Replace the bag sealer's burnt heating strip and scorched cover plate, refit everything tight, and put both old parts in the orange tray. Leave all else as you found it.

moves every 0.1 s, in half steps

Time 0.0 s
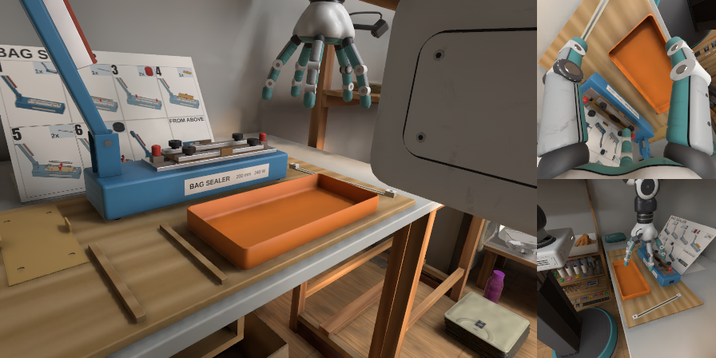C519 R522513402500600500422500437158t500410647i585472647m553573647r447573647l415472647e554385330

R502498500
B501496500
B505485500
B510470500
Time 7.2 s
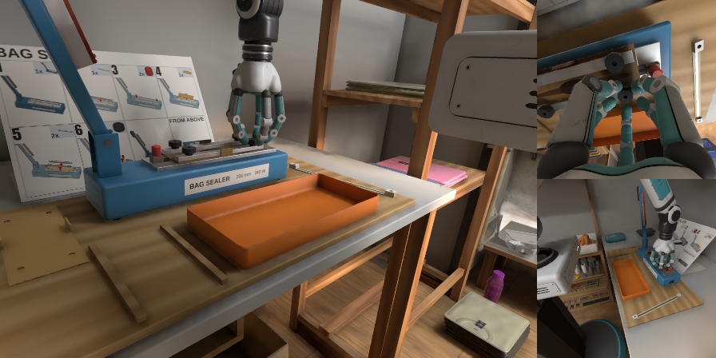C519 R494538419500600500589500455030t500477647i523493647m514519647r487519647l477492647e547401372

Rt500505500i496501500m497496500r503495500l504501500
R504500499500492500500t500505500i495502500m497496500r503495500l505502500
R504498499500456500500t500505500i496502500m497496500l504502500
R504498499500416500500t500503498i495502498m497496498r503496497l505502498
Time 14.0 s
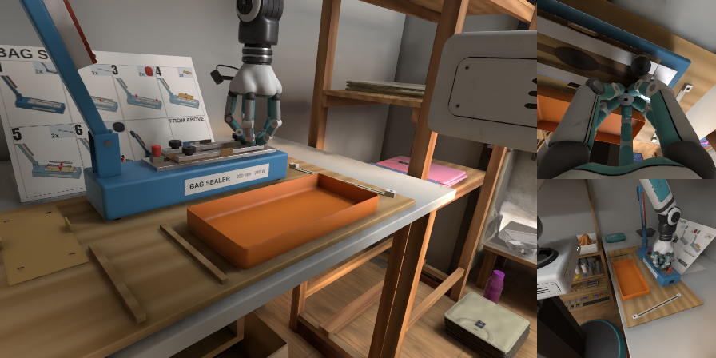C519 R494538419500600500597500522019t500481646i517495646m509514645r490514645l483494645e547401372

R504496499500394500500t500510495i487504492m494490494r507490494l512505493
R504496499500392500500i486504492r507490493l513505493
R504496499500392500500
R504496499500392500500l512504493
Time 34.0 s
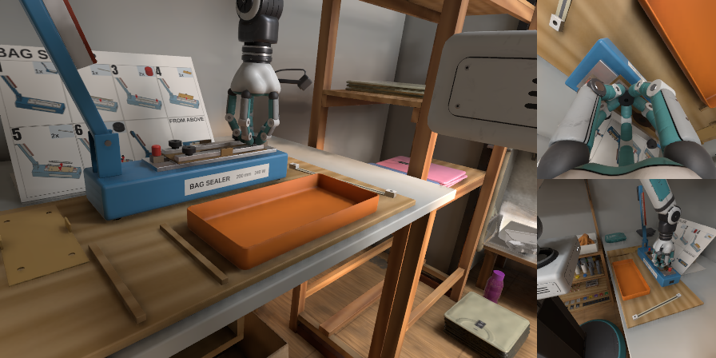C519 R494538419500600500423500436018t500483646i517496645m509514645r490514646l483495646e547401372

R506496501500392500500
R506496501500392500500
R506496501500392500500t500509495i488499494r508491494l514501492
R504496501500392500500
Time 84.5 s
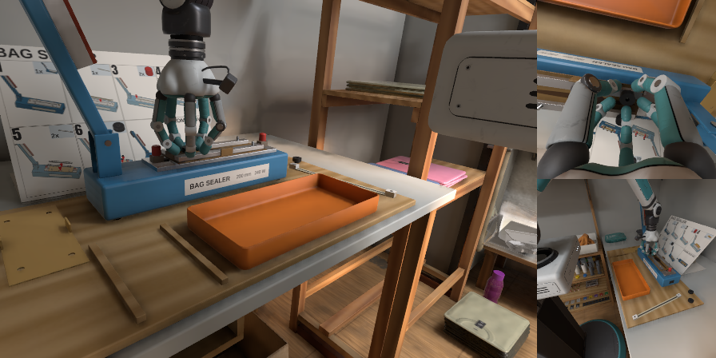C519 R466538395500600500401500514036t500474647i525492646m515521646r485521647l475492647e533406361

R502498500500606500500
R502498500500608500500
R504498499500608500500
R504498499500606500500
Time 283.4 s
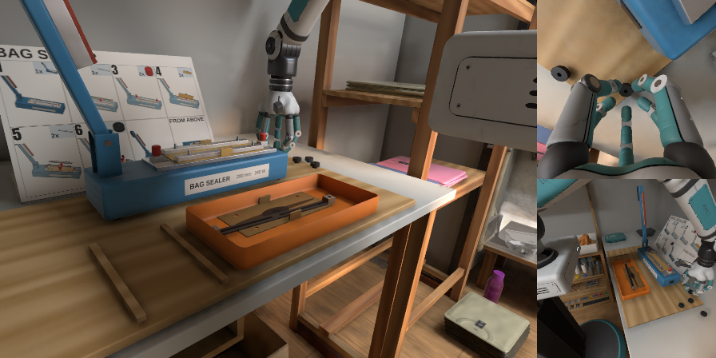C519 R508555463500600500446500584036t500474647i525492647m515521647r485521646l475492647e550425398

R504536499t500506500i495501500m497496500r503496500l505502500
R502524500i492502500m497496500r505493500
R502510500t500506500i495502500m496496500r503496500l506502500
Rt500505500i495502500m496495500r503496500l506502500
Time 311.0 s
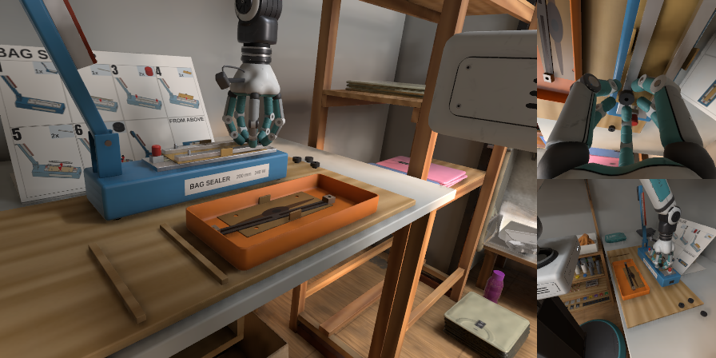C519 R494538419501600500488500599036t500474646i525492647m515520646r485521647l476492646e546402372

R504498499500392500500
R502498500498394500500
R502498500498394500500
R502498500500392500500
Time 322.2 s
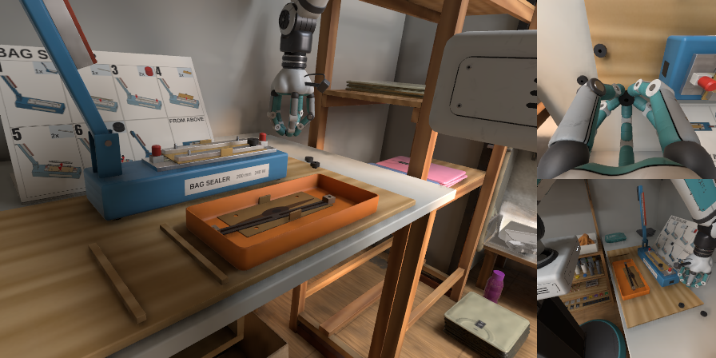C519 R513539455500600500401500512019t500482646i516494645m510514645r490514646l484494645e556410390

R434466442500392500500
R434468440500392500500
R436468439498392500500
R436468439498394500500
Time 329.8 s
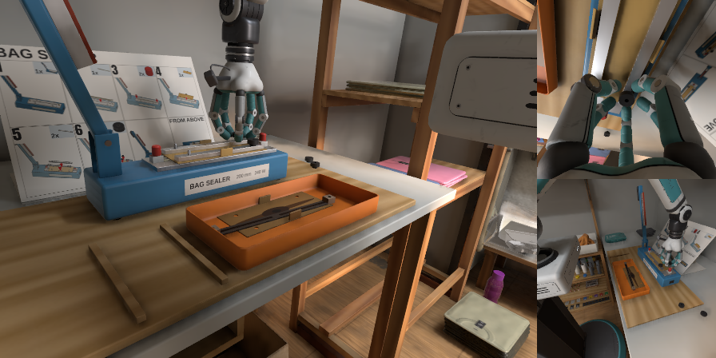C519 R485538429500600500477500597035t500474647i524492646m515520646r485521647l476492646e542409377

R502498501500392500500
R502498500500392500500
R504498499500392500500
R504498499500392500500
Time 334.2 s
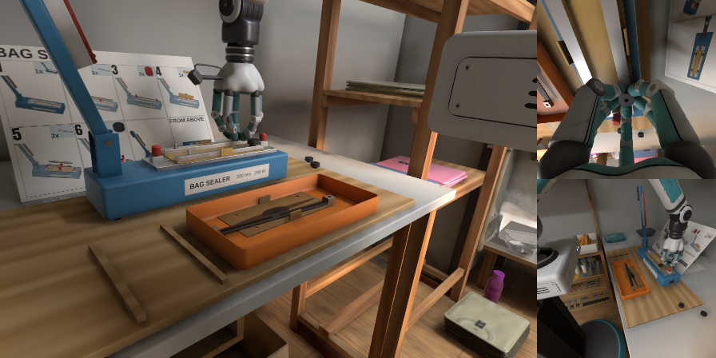C519 R485538429500600500546500589019t500482645i517495646m511514645r490514645l483495646e542409377

R502496500500608500500t500506497i491502495m494493495r505493495l510502495
R502496500500608500500t500502499i497501499m498498499r501498499l503501499
R502496500500602500500t500499500i501500500m500501500r500501500l499500500
R504496499500564500500
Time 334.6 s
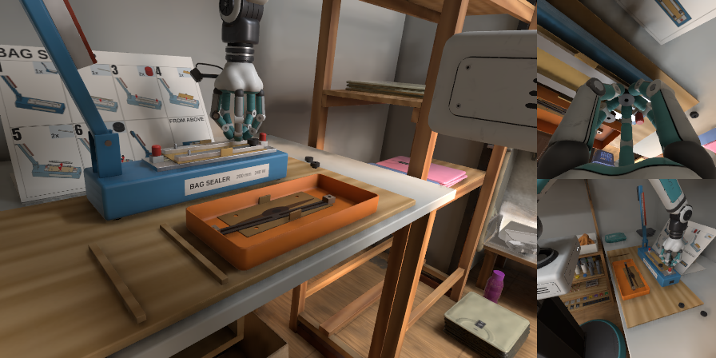C519 R485538429500600500594500534021t500481646i518494646m512515646r490515646l481495646e542409377

R504496499500516500500t500499500m500501500r499500500
R502498500500460500500i501500499m500501499r499500499l499499499
R502498500500416500500t500497499i503499499m502503499r498502499l497498499
R504498499500396502500t500495500i506498500m503504500r496505500l494498500
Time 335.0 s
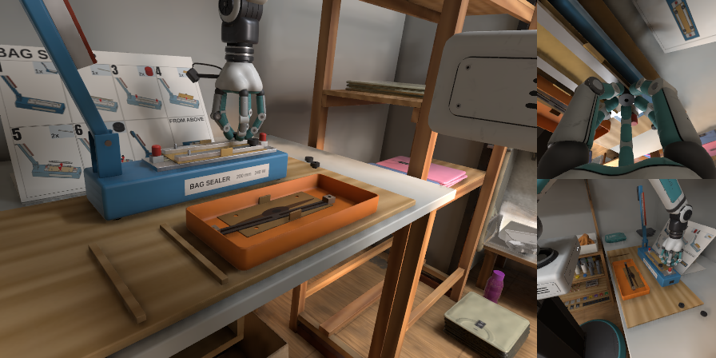C519 R485538429501600500575500566025t500479645i520494645m512517645r488516645l480493645e542409377

R504498499500392502500t500495501i505498501m503504501r496506501l495498501
R502498500500392500500t500496501m502503501r497505501
R502498500500392500500m501502501r499502501
R502498500500392500500
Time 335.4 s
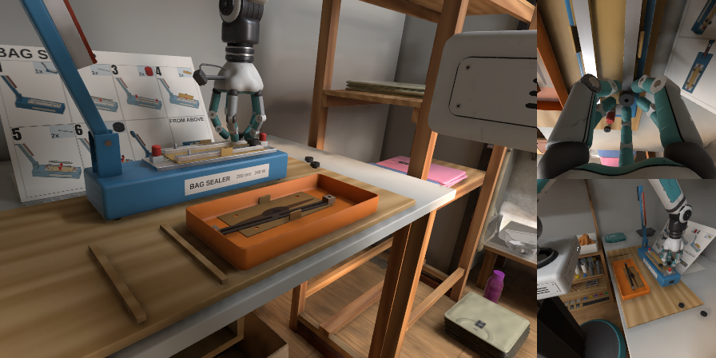C519 R485538429500600500506500600035t500475646i524493646m515520646r484521646l476492646e542409377

R504498501500392500500
R504496499500392500500
R502498500500392500500
R502498500500392500500
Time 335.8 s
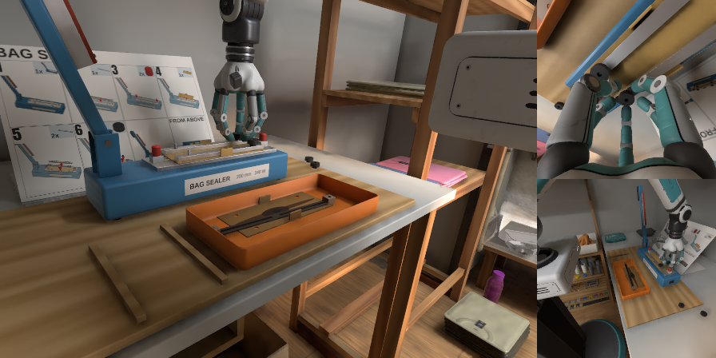C519 R485538429500600501432500574035t500474646i524493646m515520647r485521647l476492646e542408377

R502498500500392500500i501499500
R504498499500392500500
R504498499500392500500
R502498500500392500500
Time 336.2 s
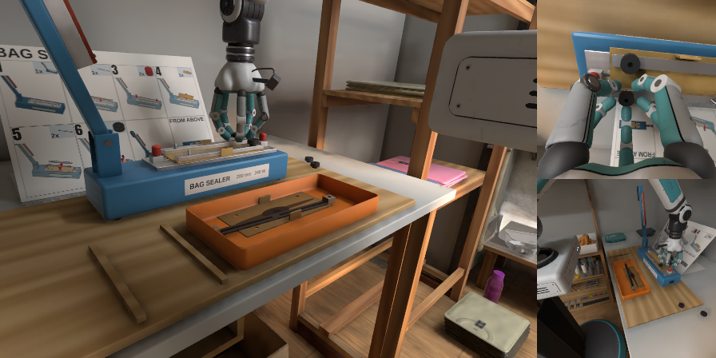C519 R485538429500600500400500503035t500474646i525492646m515520647r485521647l476492646e542408377

R502498500500392500500
R504498499500392500500
R504498501500392500500
R502496501500392500500
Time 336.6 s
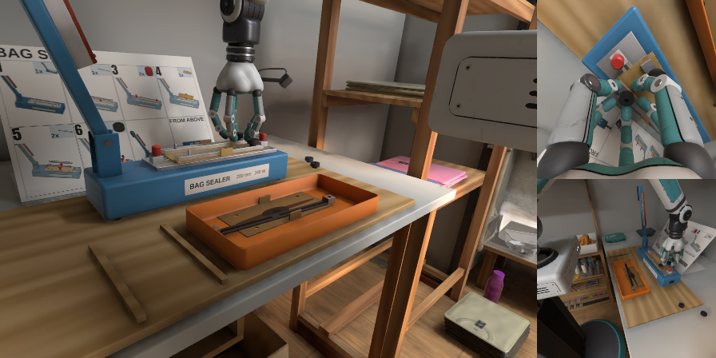C519 R485538429500600500428500431035t500474646i525492646m515520647r485521647l476492646e542408377

R502498500500392500500
R502498500500392500500
R504498499500392500500
R504498499500394500500t500501500i499500500m499499500r501499500l501501500
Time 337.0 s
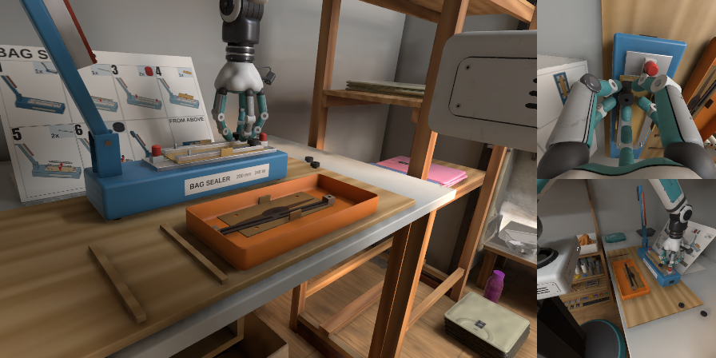C519 R485538429500600500499500400035t500474646i525492646m515520647r485521647l476492646e542409377

R502498500500394500500t500504500i496501500m497496500r503496500l504502500
R502498500500394502500t500508500i493503500
R502498500500428502500t500504500m497496500r503496500l505501500
R504498499500474500500t500504500m497496500r503495500l505501500
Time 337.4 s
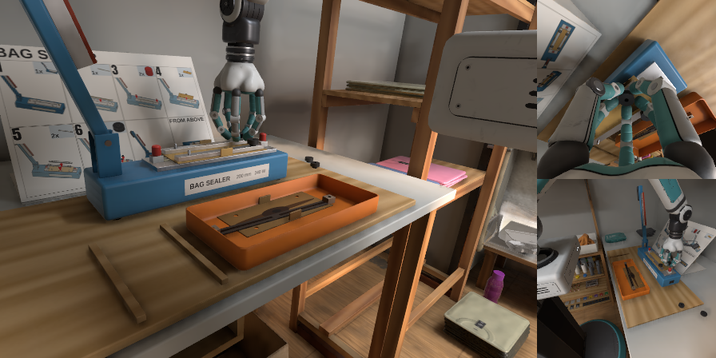C519 R485538429500600500556500417025t500480646i519494647m512516647r488517647l480494647e542408377

R504498499500530500500t500504500i495501500m497496500r503496500l505501500
R502498500500578500500t500501500i498500499m499498499r501498499l502501499
R502498500500602500500t500504497i493502496m496495496r504495496l505502496
R502498500500608500500t500506496i490504494m494492494r506492494l509502494
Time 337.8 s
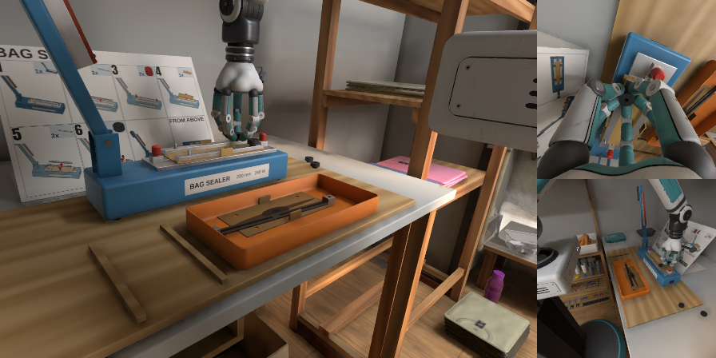C519 R485538429500600500504500400020t500482646i518494646m511514646r490515646l482495646e542409377

R504498499500608500500t500507496i489505494m493492494r506491494l511502494
R504496499500608500500t500508496i488505493m492491494r506491494l512502494
R504496499500608500500t500509495i487505492m492491493r507490493l513502493
R502496500500608500500
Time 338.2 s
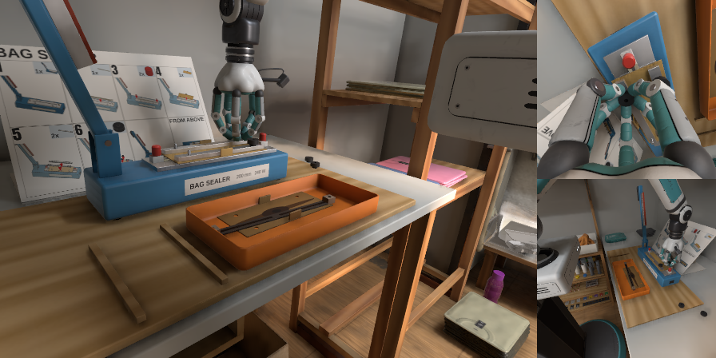C519 R485538429500600500431500427018t500483645i517495645m510513645r489514646l483495645e542409377

R502496500500608500500
R502496501500608500500t500508496
R504494501500608500500
R504494499500608500500
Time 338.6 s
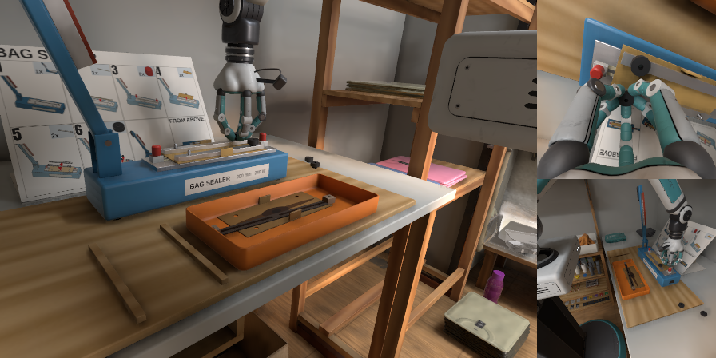C519 R485538429500600500400500498018t500483645i517495645m510514645r489514645l483495645e542409377

R504496499502606500500
R504496499502606500500
R504496499500608502500
R504496499500608502500l513501494
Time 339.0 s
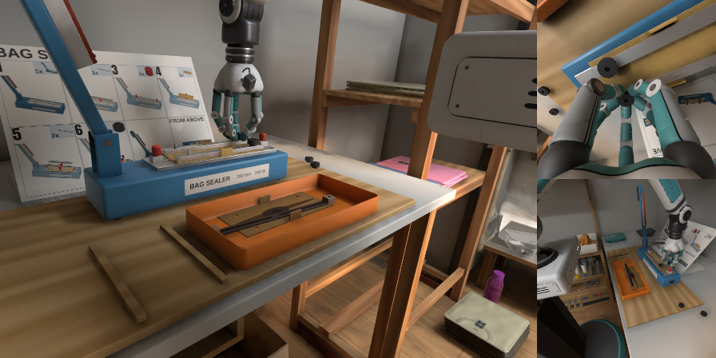C519 R485539429500600501428500570018t500483645i517495645m510514645r489514645l483495645e542409377

R504494499500608500500
R504496499500608500500
R504496499500608500500
R504494499500608500500
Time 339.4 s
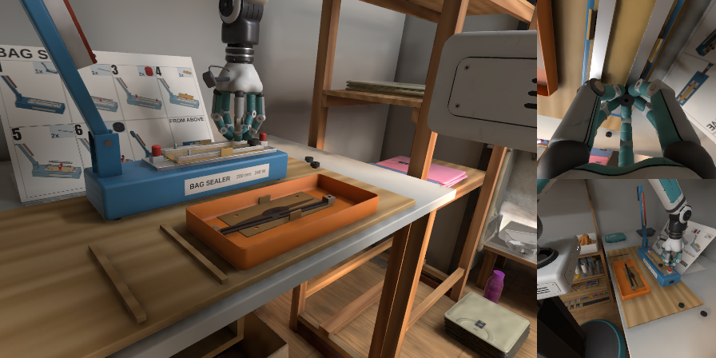C519 R485538429501600500500500600019t500483645i517495645m510514645r490514645l483495645e542409377

R504496499500608500500
R504496499500608500500
R504496499500608502500
R502496500500608502500m491491494r508491494l513500493
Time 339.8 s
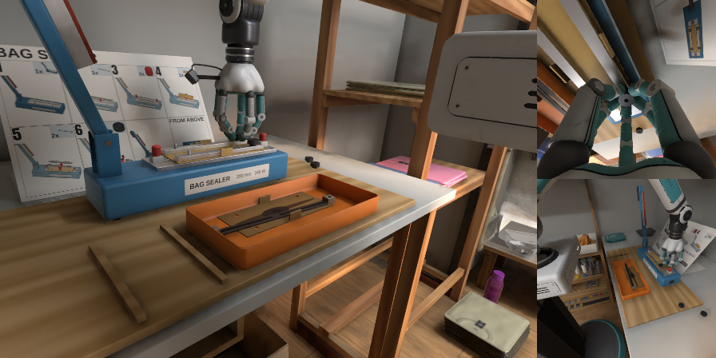C519 R485539429500600500571500570018t500483645i517495645m510514645r490514645l483495646e542409377

R502496500500608500500
R502496500500608500500
R502496500500608500500
R504496499500608500500t500504498i493502497m496495497r504495497l507500497
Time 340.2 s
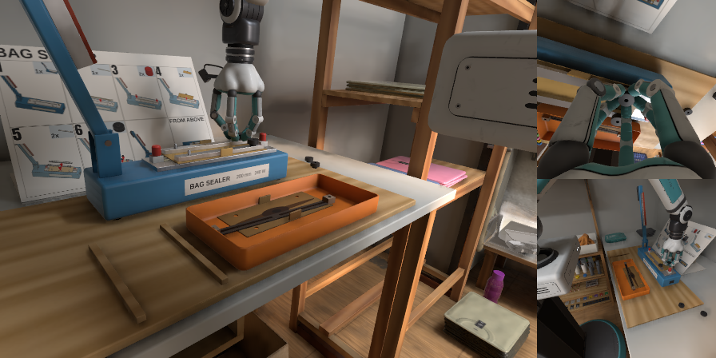C519 R485539429500600499600500498019t500483645i517495645m510514646r490514646l483494646e542409377

R502496500500606500500t500499500i499500500m500499500r500499500l501500500
R502496500500586500500i501500500m500501500r500501500l499500500
R502496500500546500500m500501500r500501500
Rt500499499i501500499m500501499r499501499l499499499
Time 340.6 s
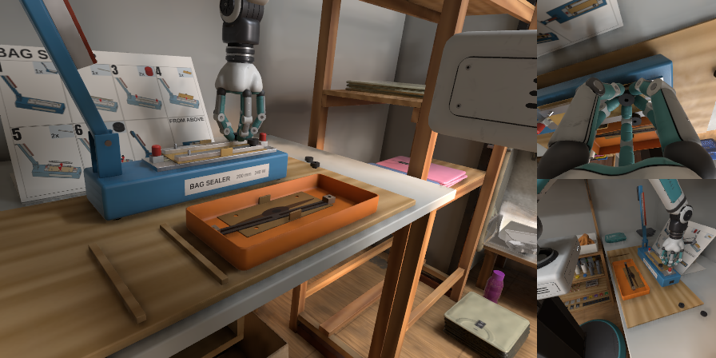C519 R485538429500600499587500451022t500481646i519494646m512515646r489516646l481495646e542409377

Rm500501499
R504498499500500500500t500495500i505499499m502504499r497504499l496498499
Rt500495501i505498501m504506500r497504501l495498501
Rt500495501m503505501r497504501
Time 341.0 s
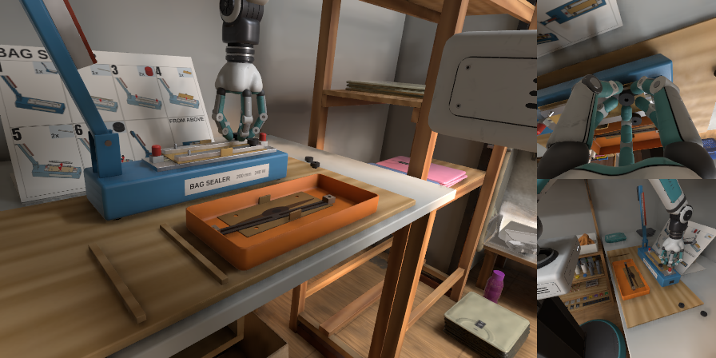C519 R485538429500600499587500451031t500476646i523493646m514519646r486519646l478493646e542409377

R502498500500480500500t500497501r498503501
R502498500500438500500
R504498499500406500500l499499500
R504498499500394502500i501500500
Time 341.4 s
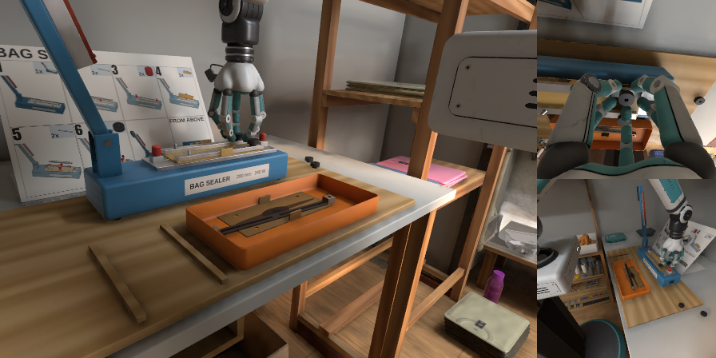C519 R485538429501600500600499497035t500474646i524492647m515521646r485521646l476492646e542409377

R502498500500392502500
R502496500500392500500
R502496500500392500500
R502498500500392500500
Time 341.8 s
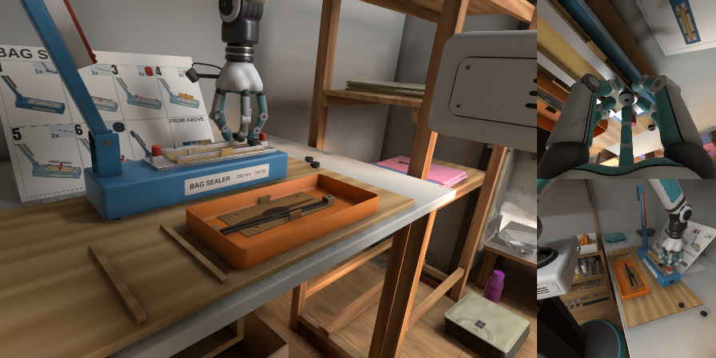C519 R485538429500600500572500570035t500474646i525492647m515521646r485521646l476492646e542409377

R504498501500392500500
R504498499500392500500
R504498499498392500500
R502498500498392500500
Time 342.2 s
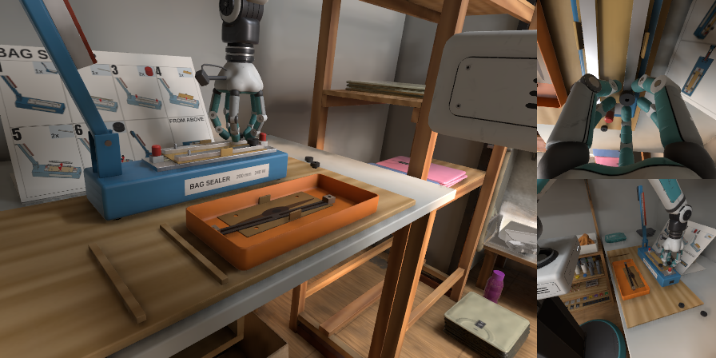C519 R485538429500600500500500600035t500474646i525492647m515521646r485521646l476492646e542409377

R502498501500392500500
R502498500500392500500
R502498500500392500500
R502498500500392500500
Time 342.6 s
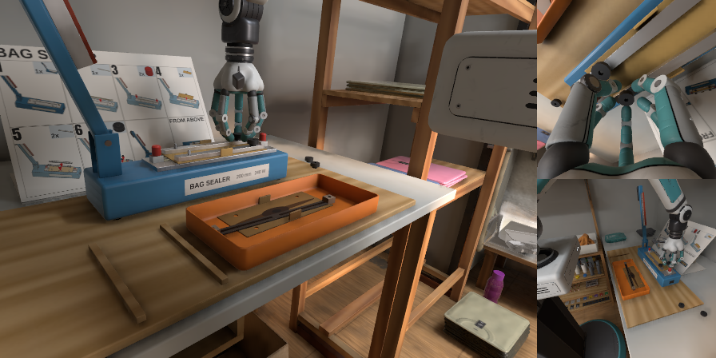C519 R485538429500600500428500570035t500474646i525492647m515521646r485521646l476492646e542409377

R504498499500392500500
R504496499500392500500
R504496499500392500500
R502498500498392500500
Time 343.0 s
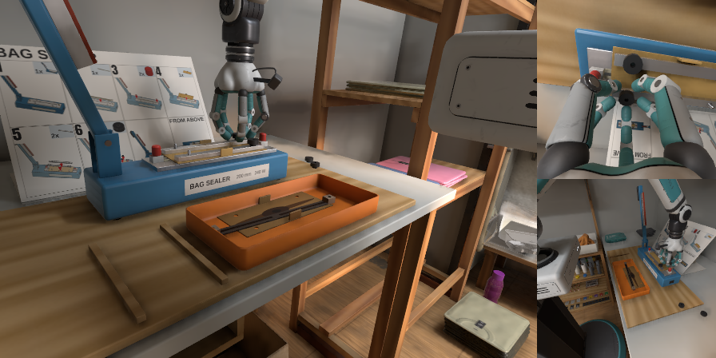C519 R485538429500600500400500497035t500474646i525492647m515521646r485521646l476492646e542408377

R502498500498392500500
R502498501500392500500
R504498501500392502500
R504498499500392502500
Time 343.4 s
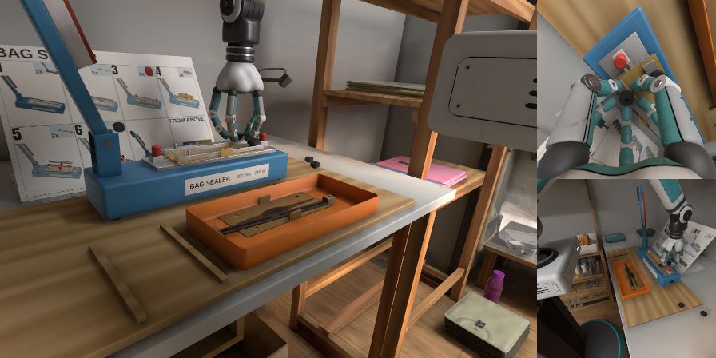C519 R485538429500600500432500427035t500474646i525492647m515521646r485521646l476492646e542409377

R502498500500392500500
R502498500500392500500t500502500i498500500m499498500r501499500l502501500
R502498500500392500500t500506500i494502500m497495500r503496500l505502500
R504496499500402500500t500505500i495501500m497496500r505493500l508503500
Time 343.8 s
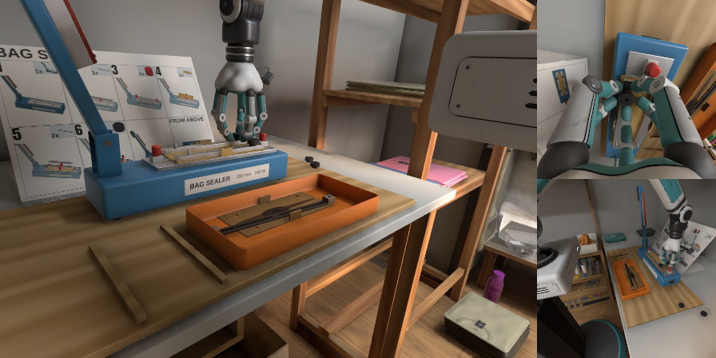C519 R485538429500600500504500400030t500478646i522493647m513519647r486519647l478493646e542409377

R504496499500442500500t500505500i495502500m497496500r503496500l504502500
R502498500500490502500t500505500i495502500m497496500r503496500l505502500
R502500500500546502500t500503500i497501500m498498500l501500500
R504498499500588500500t500503498i494502497m496495497r504495497l507502497
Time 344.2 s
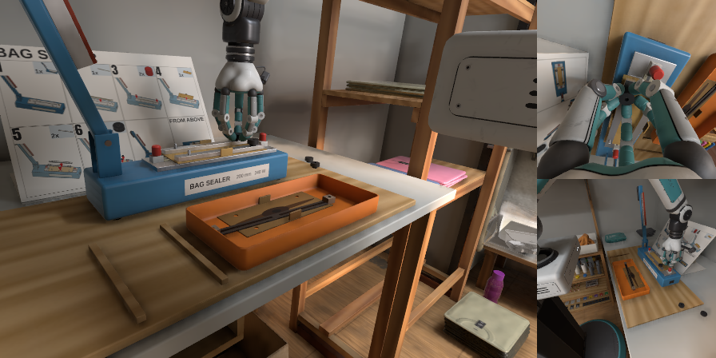C519 R485538429500600500498500400022t500482647i518494647m512516647r489515647l482494647e542408377

R504498499500606500500t500507495i488504492m492489492r508489492l513504492
R502498500500608500500t500513491i482506487m488484487r512484487l520506487
R504498499500608500500t500516490i479507485m486482485r513481485l523507484
R504496499500608500500t500515491
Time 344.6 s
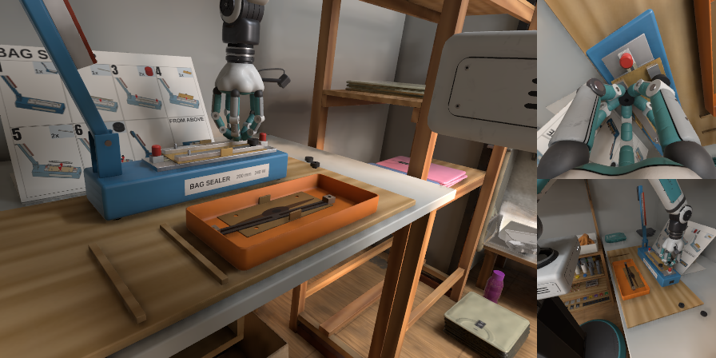C519 R485538429500600500427500432018t500483645i516495645m511513645r490513645l484494645e542409377

R504494499500608500500i480507487l522508486
R504496499500608500500i480506487
R504496499500608500500
R504494499500608500500
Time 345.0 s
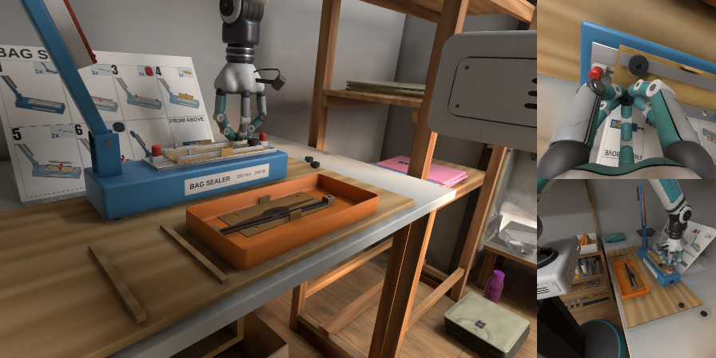C519 R485538429500600500400500504018t500483645i516495645m511513645r490513645l484494645e542408377

R502496500500608500500
R502496500500608500500
R504494499500608500500m485484486
R504496499500608500500
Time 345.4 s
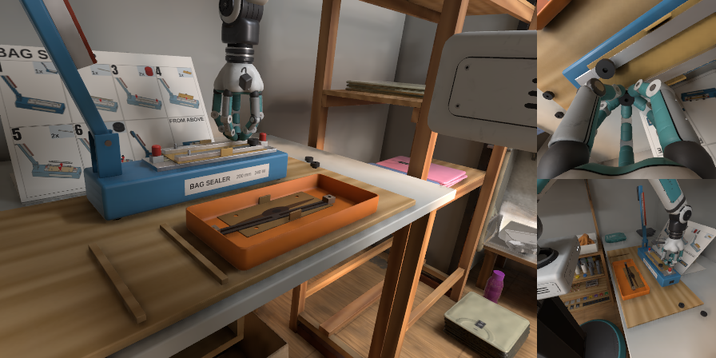C519 R485538429501600500433500574018t500483645i516495645m511513645r490513645l484494645e542409377

R502496500500608502500
R502494500500608502500
R504494499500608500500i480505487l521509485
R502496500500608500500
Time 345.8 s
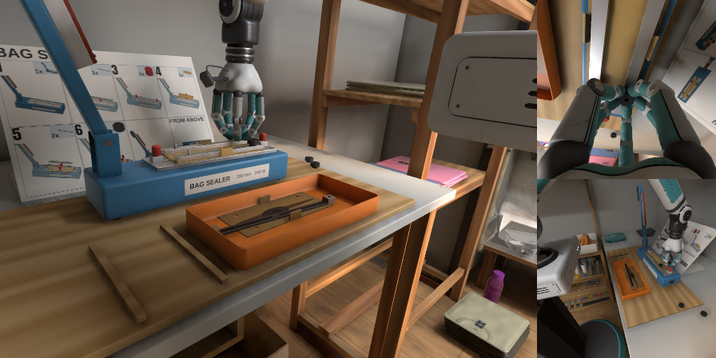C519 R485538429501600500506500600018t500483645i516495645m511513645r490513645l484494645e542409377

R502496500500608500500
R504494499500608502500
R504496499500608500500
R502496500500608500500
